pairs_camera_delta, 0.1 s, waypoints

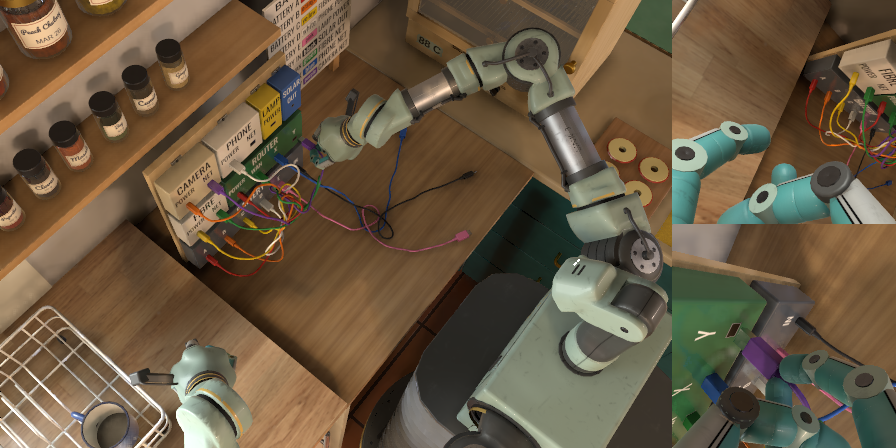R -40 -156 1381, -48 12 87, 64 73 26, 14, tips 0 28 101, 9 1 144, -8 1 144. L -222 204 1051, -29 -17 94, -33 -91 -27, 29, tips 0 -29 102, 17 -9 146, -17 -9 146. Base. Camera 1333, 2 -45 -89

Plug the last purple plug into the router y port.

R: position x=-6 y=+2 z=+2 rotation rx=+1.3 ry=+2.3 rz=-0.4 grip=-4 thumb thumb_x=+0 thumb_y=+0 thumb_z=-1 index index_x=-13 index_y=-3 index_z=-8 middle middle_x=+15 middle_y=-3 middle_z=-8 | L: position x=+1 y=+0 z=+1 rotation rx=-0.3 ry=+0.3 rz=+0.4 grip=+1 thumb thumb_x=+0 thumb_y=+0 thumb_z=+0 index index_x=+0 index_y=+1 index_z=+0 middle middle_x=+0 middle_y=+0 middle_z=+0 | base forward=+0 left=+0 turn_left=+0.0
